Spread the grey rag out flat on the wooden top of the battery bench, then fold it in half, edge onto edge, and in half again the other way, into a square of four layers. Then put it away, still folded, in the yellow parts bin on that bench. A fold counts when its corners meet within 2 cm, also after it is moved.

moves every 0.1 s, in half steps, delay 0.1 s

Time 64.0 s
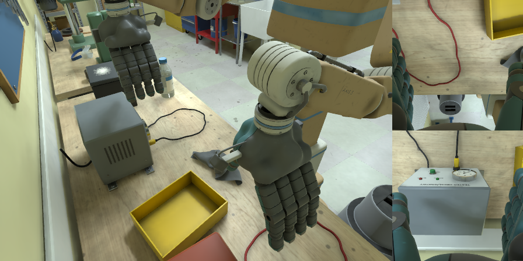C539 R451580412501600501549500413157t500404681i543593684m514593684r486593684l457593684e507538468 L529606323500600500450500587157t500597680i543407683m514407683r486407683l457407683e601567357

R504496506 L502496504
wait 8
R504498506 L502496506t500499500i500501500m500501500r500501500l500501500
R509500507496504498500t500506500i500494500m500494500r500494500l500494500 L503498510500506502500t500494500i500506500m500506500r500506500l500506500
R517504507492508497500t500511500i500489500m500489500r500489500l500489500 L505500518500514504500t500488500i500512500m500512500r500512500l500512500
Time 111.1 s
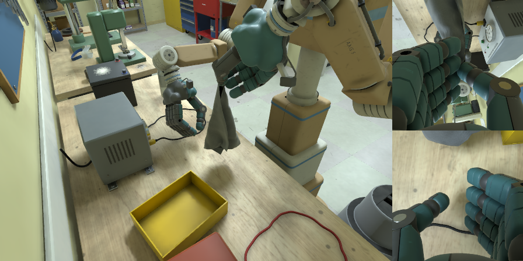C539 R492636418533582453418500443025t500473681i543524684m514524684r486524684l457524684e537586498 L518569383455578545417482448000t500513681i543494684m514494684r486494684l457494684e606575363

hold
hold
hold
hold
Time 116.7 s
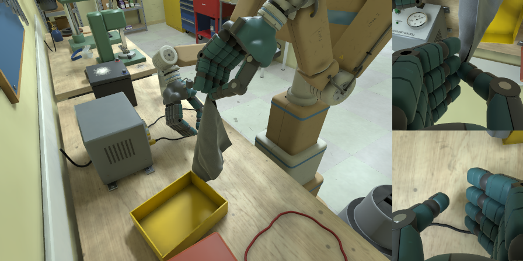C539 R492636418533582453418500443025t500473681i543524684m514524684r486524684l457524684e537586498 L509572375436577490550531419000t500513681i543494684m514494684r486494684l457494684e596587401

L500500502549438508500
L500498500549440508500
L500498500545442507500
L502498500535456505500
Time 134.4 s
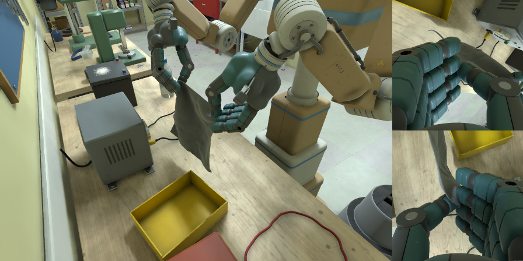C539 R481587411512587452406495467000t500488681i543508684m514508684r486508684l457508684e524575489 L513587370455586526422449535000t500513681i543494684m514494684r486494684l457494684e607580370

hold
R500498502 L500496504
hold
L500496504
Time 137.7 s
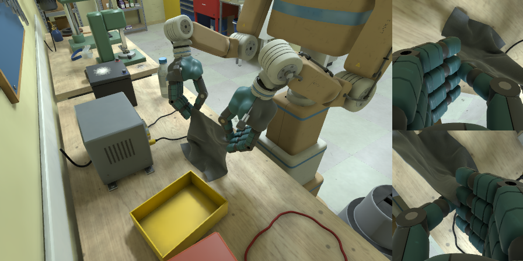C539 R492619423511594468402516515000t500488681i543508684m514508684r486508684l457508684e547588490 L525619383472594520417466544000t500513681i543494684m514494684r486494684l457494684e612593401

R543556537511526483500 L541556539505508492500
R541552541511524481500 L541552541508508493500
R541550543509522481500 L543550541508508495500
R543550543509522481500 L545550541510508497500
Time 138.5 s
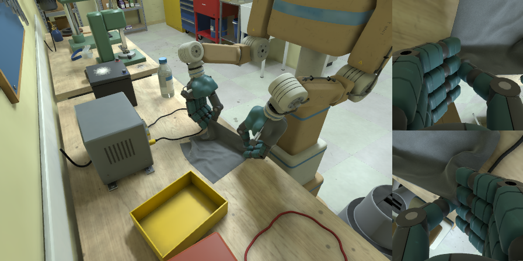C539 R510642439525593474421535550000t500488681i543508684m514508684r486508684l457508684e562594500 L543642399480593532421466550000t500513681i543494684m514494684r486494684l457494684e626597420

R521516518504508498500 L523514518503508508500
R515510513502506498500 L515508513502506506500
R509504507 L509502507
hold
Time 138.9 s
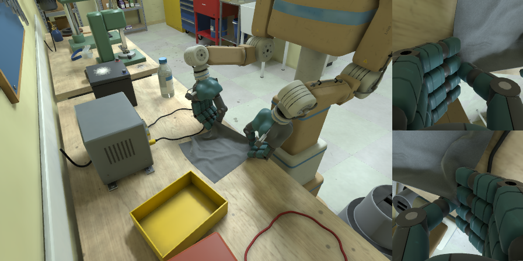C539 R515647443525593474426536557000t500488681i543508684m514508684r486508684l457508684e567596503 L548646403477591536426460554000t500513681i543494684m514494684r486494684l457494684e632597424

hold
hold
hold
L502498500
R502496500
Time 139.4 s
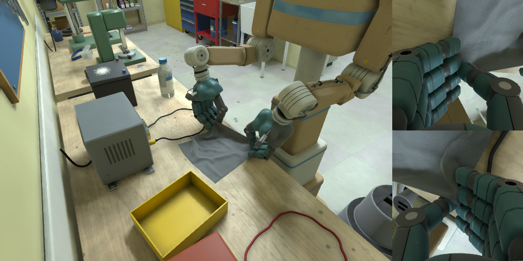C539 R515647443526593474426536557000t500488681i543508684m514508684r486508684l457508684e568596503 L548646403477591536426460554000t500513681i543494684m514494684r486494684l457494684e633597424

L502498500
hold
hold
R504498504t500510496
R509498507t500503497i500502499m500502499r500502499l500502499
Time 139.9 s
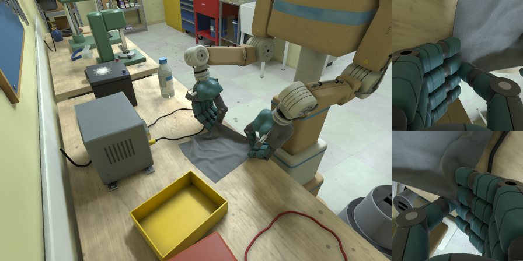C539 R515647443526593474426536557000t500488681i543508684m514508684r486508684l457508684e568596503 L548646403477591536426460554000t500513681i543494684m514494684r486494684l457494684e633597423

R513498511t500489499i500511499m500509499r500509499l500511499
R515498513t500486499i500519499m500515499r500515499l500519499
R517496515t500479500i500515500m500521500r500520500l500515500
R517496517t500483500i500514500m500514500r500514500l500514500
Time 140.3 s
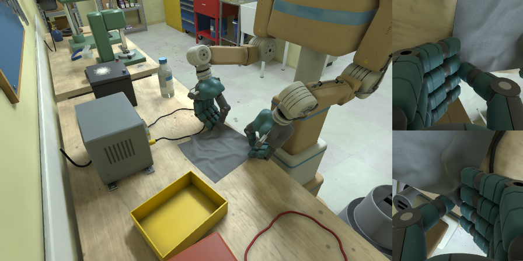C539 R517647445525593474426536557012t500481680i543519683m514519683r486519683l457519683e570596503 L548646403477591536426460554000t500513681i543494684m514494684r486494684l457494684e633597423

R519496519i500509500m500509500r500509500l500509500
R520496521
R520492521498500502500t500497500i500502500m500502500r500502500l500502500
R518482523496498506500
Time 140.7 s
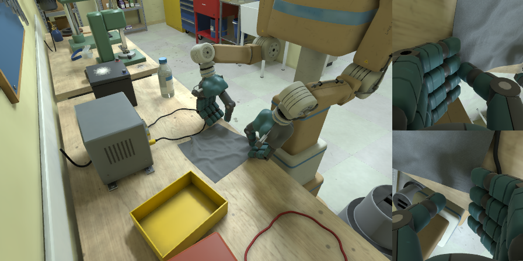C539 R520646449525593474426536557036t500468680i543530684m514530684r486530684l457530684e575597505 L548646403477591536426460554000t500513681i543494684m514494684r486494684l457494684e633597423

R512458527489494515500
R502438528482486523500
R490434525480474528500
R477442514482462531500
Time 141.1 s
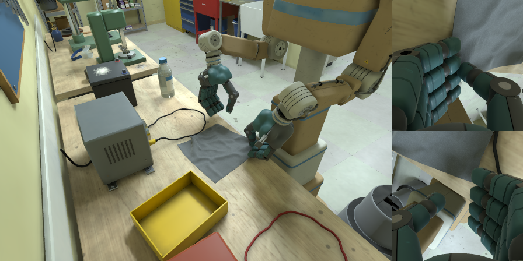C539 R522637454515593466418530548038t500467680i543530684m514530684r486530684l457530684e583597510 L548646403477591536426460554000t500513681i543494684m514494684r486494684l457494684e633597423

R460458497491438535500
R445470484497416538500
R438476477501406542500
R438478479503406544500
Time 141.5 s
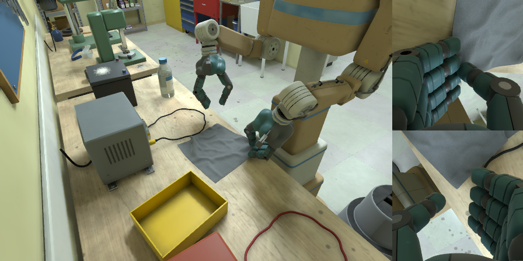C539 R512629453508594465400508499038t500467680i543530684m514530684r486530684l457530684e576598512 L548646403478591536426460554000t500513681i543494684m514494684r486494684l457494684e633597423

R442478478501406542500
R442478478501406540500
R444486474503404534500
R447494466506402528500
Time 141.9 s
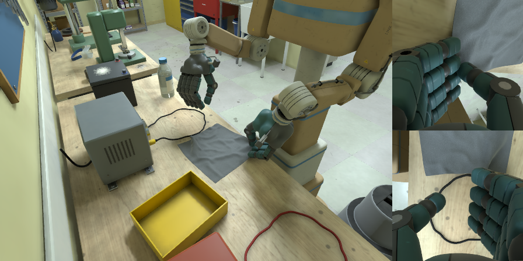C539 R499625448502595470427481434038t500467680i543530684m514530684r486530684l457530684e563596508 L548646403477591536426460554000t500513681i543494684m514494684r486494684l457494684e633597423

R449500460508402521500
R451500460510404519500 L502498500
R453500459510402519500
R455500459508404519500
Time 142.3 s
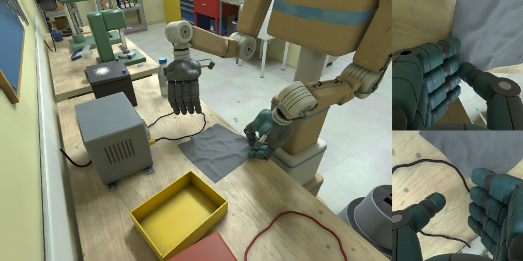C539 R487626440507598479493480402038t500467680i543530684m514530684r486530684l457530684e547591500 L548646403478591536426460554000t500513681i543494684m514494684r486494684l457494684e633597424

R461500465507418515500
R472500474505436514500
R487498487503464508500
hold
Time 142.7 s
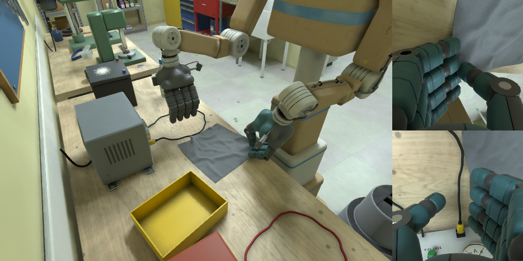C539 R479627433508599488548486413038t500467680i543530684m514530684r486530684l457530684e537584491 L548646403477591536426460554000t500513681i543494684m514494684r486494684l457494684e633597424

hold
hold
R508510473496502500500
R516522443492500499500
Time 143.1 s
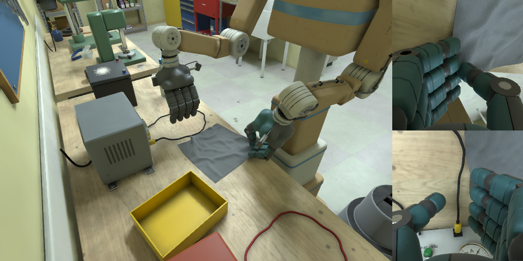C539 R479627433507599488549486414038t500467680i543530684m514530684r486530684l457530684e537583490 L549646403477591536426460554000t500513681i543494684m514494684r486494684l457494684e633597424

R523532414490500497500
R527538402490500495500
R525548410490500495500
R519554432490500497500
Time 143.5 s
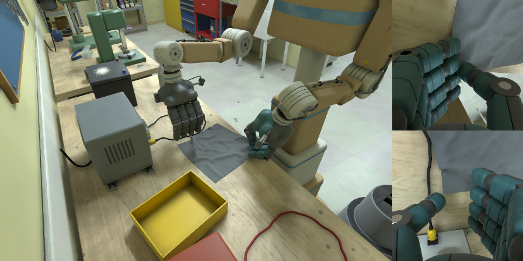C539 R484636414511598482549479415038t500467680i543530684m514530684r486530684l457530684e538580482 L548646403477591536426460554000t500513681i543494684m514494684r486494684l457494684e633597424

R512554467
R505548492
R500534504
R500518504
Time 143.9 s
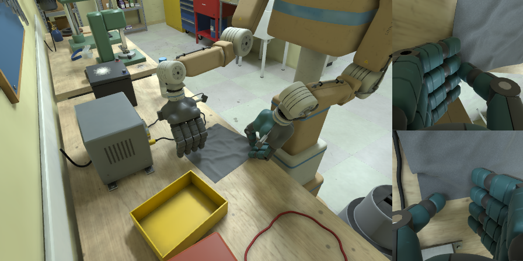C539 R485647407512597479548476416038t500467680i543530684m514530684r486530684l457530684e538578478 L549646403477591536426460554000t500513681i543494684m514494684r486494684l457494684e633597424

R500506504
hold
Rt500499500
hold
hold
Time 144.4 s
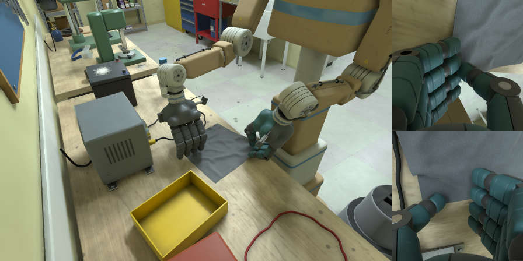C539 R485649407511597479548476416037t500468680i543530684m514530684r486530684l457530684e538578478 L549646403477591536426460554000t500513681i543494684m514494684r486494684l457494684e633597424

R504500504t500498500
R504500502500500498500
R496500500
R488500499t500498501
R480498500
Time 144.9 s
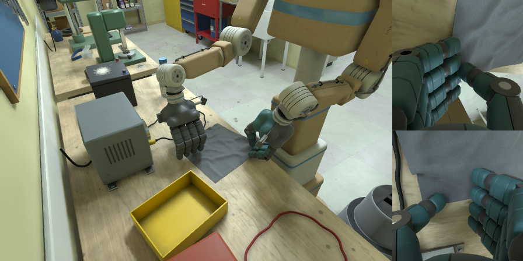C539 R484649407512597479548476416037t500468680i543530684m514530684r486530684l457530684e537577478 L549646403477591536426460554000t500513681i543494684m514494684r486494684l457494684e633597424

R478494500t500497501
R484478501t500497501
R494460504502498500500
R494446525511490507500t500499500
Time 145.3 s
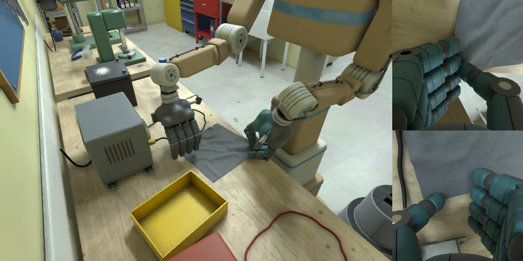C539 R480647406512597479548476416039t500466680i543530684m514530684r486530684l457530684e533574477 L548646403477591536426460554000t500513681i543494684m514494684r486494684l457494684e633597424

R489446545521482514500t500501500
R486458555525478518500
R486472553527478518500
R491486535519486511500
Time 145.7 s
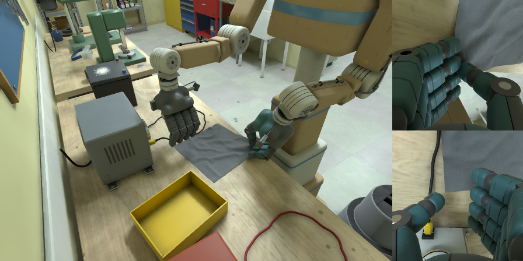C539 R477637415504600494560493421039t500466681i543530684m514530684r486530684l457530684e535575477 L549646403477591536426460554000t500513681i543494684m514494684r486494684l457494684e633597424

hold
R500496504
hold
hold
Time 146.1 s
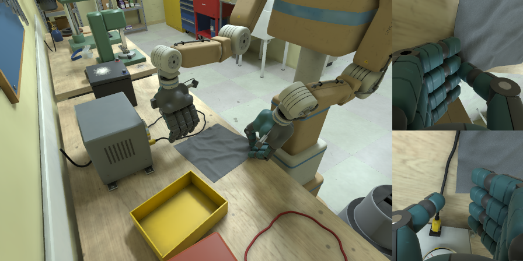C539 R476636418501600500564499423038t500466681i543530684m514530684r486530684l457530684e535575476 L548646403477591536426460554000t500513681i543494684m514494684r486494684l457494684e633597424

Li500504498m500504498r500504498l500504498
Lt500497498i500497499m500498499r500497499l500497499
Lt500511500i500485500m500486501r500486501l500485500
Lt500520500i500478500m500479501r500479501l500478500
Lt500521500i500482499m500486499r500486499l500482499
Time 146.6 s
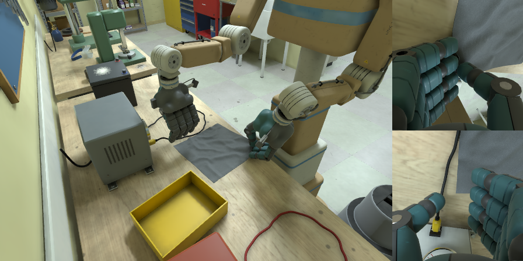C539 R476636418501600500564499423038t500466681i543530684m514530684r486530684l457530684e535575476 L549646403477591536426460554000t500513680i543490684m514490684r486490684l457490684e633597424

Li500487499m500487499r500487499l500487499
Li500493499m500493499r500493499
Lt500504500i500494500
hold
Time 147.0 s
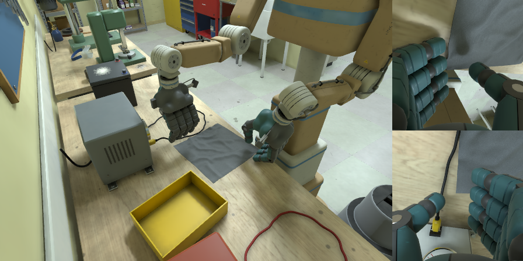C539 R476636418501600500564499423038t500466681i543530684m514530684r486530684l457530684e535575476 L548646403477591536426460554035t500532681i543472683m514472683r486472683l457472683e633597424

Li500496500
hold
L504500502
L506500502i500496500
L512500503
L518500503
L524500502
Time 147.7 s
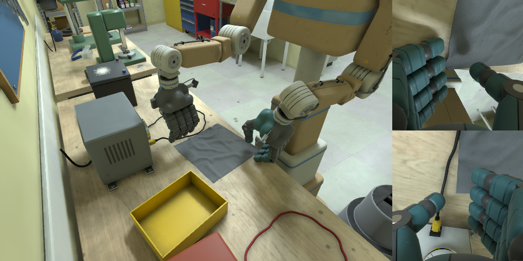C539 R476636418501600500564499423038t500466681i543530684m514530684r486530684l457530684e535575476 L549646403477591536426460554037t500533681i543470683m514470683r486470683l457470683e634597424

L528498504
L530490504500502502500
L526478502498504506500
L520452502495508512500i500499500
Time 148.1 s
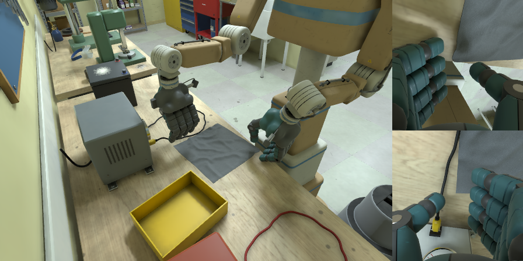C539 R476636418501600500564499423038t500466681i543530684m514530684r486530684l457530684e535575476 L554645403477591535427460555038t500533681i543470683m514470683r486470683l457470683e638597426

L512430503489516517500
L500434494483534519500i500500501
L487450481477554518500i500500501
L473470468471574516500i500501500
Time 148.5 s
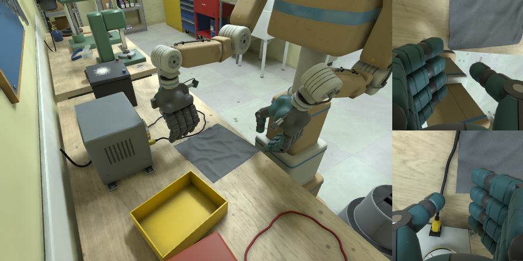C539 R476636418501600500564499423038t500466681i543530684m514530684r486530684l457530684e535575476 L557634402471590532440457567038t500533681i543469683m514469683r486469683l457469683e641597428

L467482458465588515500i500501500
L464488455463596513500i500501500
L464488455461598513500i500501500
L467488458459598513500i500501500
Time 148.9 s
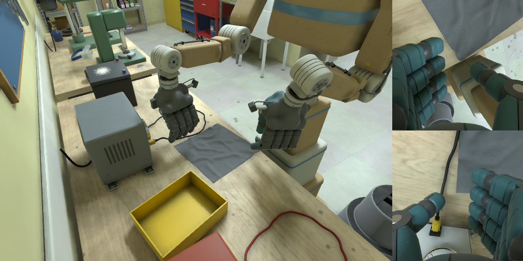C539 R476636418501600500564500423038t500466681i543530684m514530684r486530684l457530684e535575476 L550630393478594525497473596038t500533681i543470684m514470684r486470684l457470684e631598418

L467488460461596515500i500501500
R502496504 L467488460463594513500i500501500
L465492463465596513500i500500499
L458498471473598508500i500501500
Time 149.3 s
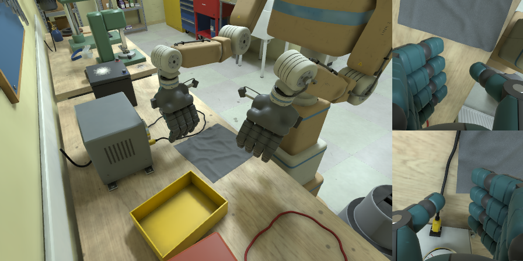C539 R476636418501600500564499423038t500466681i543530684m514530684r486530684l457530684e536575476 L543628384482598512564502577038t500533681i543470684m514470684r486470684l457470684e621596414

L450504480480600502500i500501500
L445506486484602497500i500499500
L445508490486602495500i500499500
L445508492486602495500i500499500
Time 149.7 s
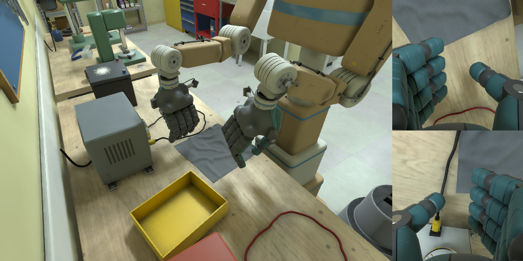C539 R476636418501600500564500423038t500466681i543530684m514530684r486530684l457530684e536575476 L532629378487599508599512512038t500533681i543470683m514470683r486470683l457470683e611594407

L445506494488602497500i500499500
L445506494488600497500i500499500
L447508492488598497500i500499500
L457506493488584497500i500499500
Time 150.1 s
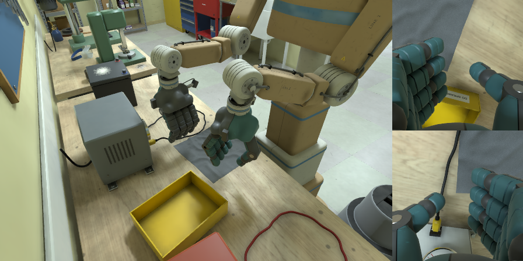C539 R476636418501600500564499423038t500466681i543530684m514530684r486530684l457530684e536576476 L520632376496600506579507440038t500533681i543470683m514470683r486470683l457470683e597588403

L468504496490564499500i500499500
L484500499494536500500i500499500
L496496502498512500500i500499500
L502496502i500499500
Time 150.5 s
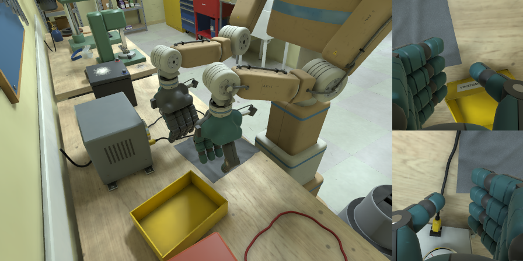C539 R476636418501600500564499423038t500466681i543530684m514530684r486530684l457530684e536576476 L513633375500600500543500410038t500533681i543470683m514470683r486470683l457470683e590584402

Li500499500
R504498502t500503500i500497500m500497500r500497500l500497500 L504498504502496502500t500497500i500503500m500503500r500503500l500503500
R511496507492510495500t500503500i500499500m500499500r500499500l500499500 L507498512508488503500t500497499i500501500m500501500r500501500l500501500
R523496512483524487500i500498500m500498500r500498500l500498500 L514498521517478507500t500494499i500502500m500502500r500502500l500502500
